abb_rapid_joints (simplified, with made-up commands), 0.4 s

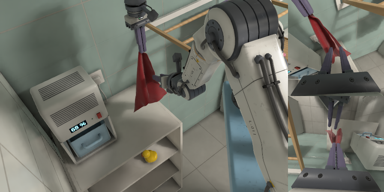R joints 23 16 98 0 66 22, 655 -344 1283, 0 0 -100, 71 71 0, 2. L joints -60 39 117 10 -39 161, 600 -318 1170, 53 -70 -48, -84 -49 -21, 21. Torso joints 908. Camera 464 331 1737, 22 -67 -71, -98 -18 -12
T_ROB_R: MoveAbsJ [23.0,16.4,97.9,0.2,65.7,22.0], v10, fine, tool0;
T_ROB_R: g_MoveTo 1.9;
T_ROB_L: MoveAbsJ [-60.2,39.3,117.5,10.4,-38.6,161.3], v10, fine, tool0;
T_ROB_L: g_MoveTo 21.0;
Set_torso [907.9];

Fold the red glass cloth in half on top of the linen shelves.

T_ROB_R: MoveAbsJ [23.0,16.4,97.9,0.2,65.7,21.9], v10, fine, tool0;
T_ROB_R: g_MoveTo 2.9;
T_ROB_L: MoveAbsJ [-60.6,46.4,109.7,11.0,-38.1,161.0], v100, fine, tool0;
